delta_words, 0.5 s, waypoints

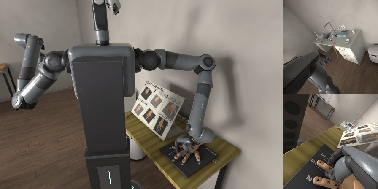R 229 677 673, -1 100 0, -59 -1 81, 11, tips 17 32 123, 25 60 125, 6 60 124, -14 43 56. L -662 275 1028, 0 100 0, 10 0 -99, 96, tips 17 13 122, 29 -106 123, 6 -107 125, -18 -107 121. Base. Camera 716, 0 42 91, 100 0 0

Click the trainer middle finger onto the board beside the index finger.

R down 4 tipaway 0 close 11t504530487i499482493m500487493r500500500 L right 0 B500500500
